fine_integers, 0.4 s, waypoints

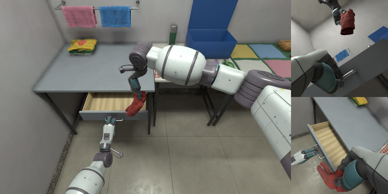R 634 39 963, -40 -20 -90, 80 40 -44, 4, tips 21 43 154, 30 68 156, 6 66 155. L 626 217 708, 90 0 -43, -43 1 -90, 3, tips 22 -46 153, 28 -70 155, 6 -70 155. Base. Head 0 49. Camera 112 0 1542, 66 0 -75, 0 -100 0
63424,3941,96264,-14936,-24230,5638,355,2112,4308,15411,3022,6767,15573,553,6640,15519,62552,21743,70818,-15126,15358,-9604,343,2190,-4631,15283,2840,-7014,15480,598,-7015,15502,0,0,0,-12,8488

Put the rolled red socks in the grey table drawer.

63328,3957,96343,-14947,-24241,5633,0,2266,6182,14834,2928,5498,15069,585,6033,15200,61436,21849,70919,-15143,15333,-9607,0,2693,-8091,13711,2890,-4532,14355,672,-5680,14835,3,-1,-1,-5,8479
